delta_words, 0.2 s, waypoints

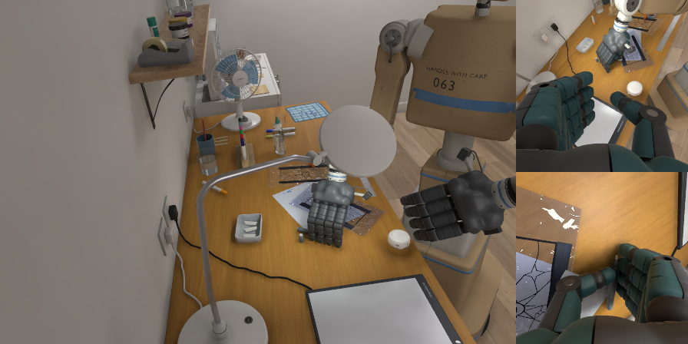R 139 874 948, -19 91 -37, -41 -42 -81, 4, tips 0 11 166, 43 40 185, 14 40 185, -14 40 185, -43 40 185. L 329 626 718, -60 62 51, 76 26 59, 30, tips 0 30 180, 43 -27 183, 14 -27 183, -14 -27 183, -43 -27 183. Camera 882, -6 54 84, 99 11 0

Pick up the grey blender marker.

R right 1 up 36 near 4 ccw 4 tipleft 1 close 4t500503498i500497500m500497500r500497500l500497500 L left 4 up 2 away 1 open 1t500501500i500500500m500500500r500500500l500500500
